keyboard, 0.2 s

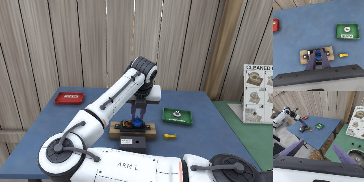R 559 272 398, -63 54 56, 77 33 54, 128. L 28 436 629, -1 90 43, 100 0 3, 20. Camera 520, 3 46 89, 100 -6 0

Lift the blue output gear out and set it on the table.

L> x20
